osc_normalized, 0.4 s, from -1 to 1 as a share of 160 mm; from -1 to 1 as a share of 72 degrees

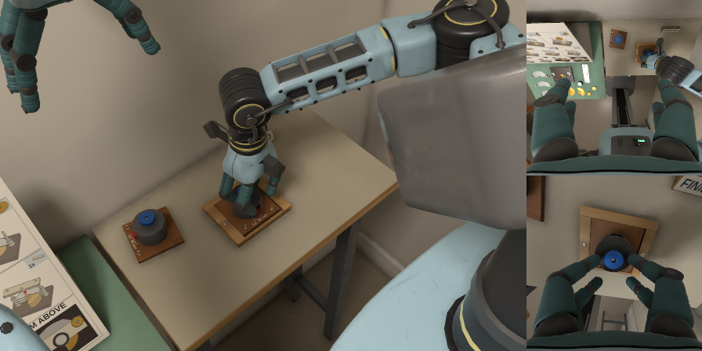R 478 -99 66, 0 0 -100, 23 -97 0, 35, tips 18 -25 131, 19 26 131, -19 25 131, -19 -25 131. L 485 86 446, 0 0 -100, 0 -100 0, 112, tips 19 66 131, 19 -66 131, -19 -66 131, -19 66 131. Base. Camera 46 187 765, 51 -36 -78, -62 -78 -4

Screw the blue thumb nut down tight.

[0.071, -0.058, 0.003, 0.001, 0.001, 0.658, 0.37, 0.000, 0.000, 0.000, 0.000, 0.000, 0.000, 0.000, 0.000, 0.000, 0.000, 0.000, 0.000, 0.000, -0.002, 0.000, 0.000, 0.000, 0.000, -1.00, 0.000, 0.000, 0.000, 0.000, 0.000, 0.000, 0.000, 0.000, 0.000, 0.000, 0.000, 0.000, 0.000, 0.000, 0.000]
